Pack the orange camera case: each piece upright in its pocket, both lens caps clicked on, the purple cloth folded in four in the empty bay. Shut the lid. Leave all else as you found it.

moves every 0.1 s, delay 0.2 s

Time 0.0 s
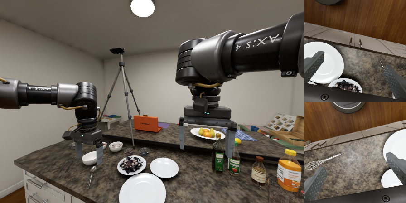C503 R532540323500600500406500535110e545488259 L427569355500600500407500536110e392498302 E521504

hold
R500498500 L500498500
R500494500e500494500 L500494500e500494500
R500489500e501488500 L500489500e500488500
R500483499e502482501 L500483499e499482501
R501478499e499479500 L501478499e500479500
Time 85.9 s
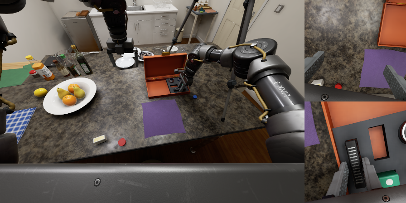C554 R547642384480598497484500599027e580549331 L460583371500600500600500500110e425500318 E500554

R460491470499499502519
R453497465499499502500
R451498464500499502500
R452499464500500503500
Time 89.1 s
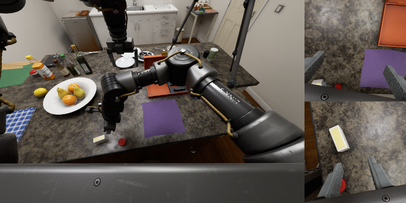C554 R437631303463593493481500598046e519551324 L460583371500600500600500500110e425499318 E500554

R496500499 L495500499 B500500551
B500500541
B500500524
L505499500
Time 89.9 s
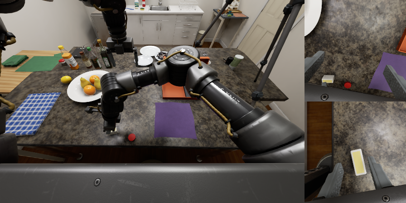C554 R436631303463593493481500598046e519551324 L459583371500600500600500500110e425499318 E500554

hold
hold
hold
hold
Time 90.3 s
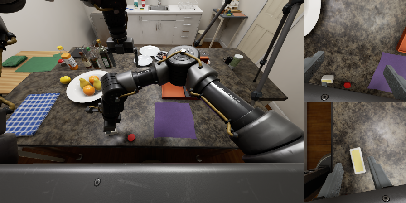C554 R437631303463593493481500598046e520551324 L460583371500600500600500500110e425499318 E500554

hold
R499501500
R497509500
R496518500
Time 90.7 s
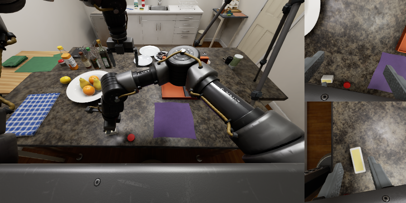C554 R436631303463593493481500598046e519551324 L459583371500600500600500500110e424499318 E500554

R497527501500499500500
R498531501
R499527500
R499520500
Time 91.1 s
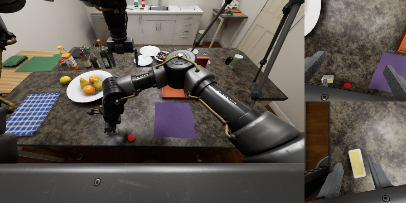C554 R436637303463593492480500598046e518556324 L460583371500600500600500500110e425499318 E500554

R500510500
hold
R501500500
R501500500500500500460
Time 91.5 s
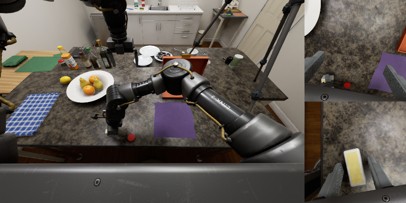C554 R435646303463593492480500598046e517562323 L460583371500600500600500500110e425499318 E500554

R500500500500500500460
R500500500500500500460
R500500500500500500469
hold
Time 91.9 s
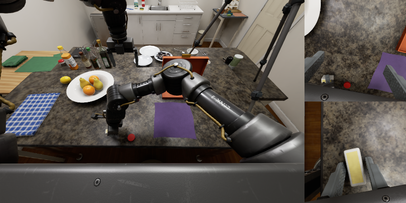C554 R435646303463593492480500598031e517562323 L460583371500600500600500500110e425499318 E500554

hold
R500499500
R500493500
R500485500
R500475500
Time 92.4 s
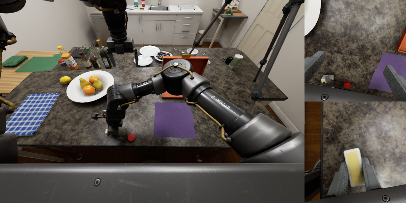C554 R435646303463593492480500598025e517562323 L460583371500600500600500500110e425499318 E500554

R500470499
R500472500
R500480499
R500489500
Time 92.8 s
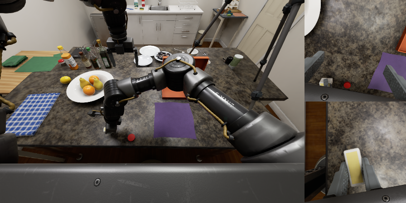C554 R435637303463593492480500598025e518556323 L460583371500600500600500500110e425499318 E500554

hold
hold
hold
B500500495
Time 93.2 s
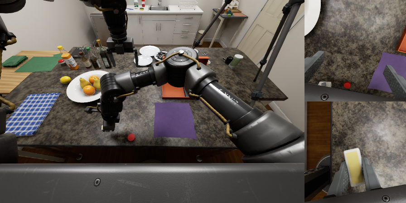C554 R435632303463593492480500598025e518552324 L460583371500600500600500500110e425499318 E500554

B500500481
B500500463
L504500501 B500500450
R504499501 B500500449
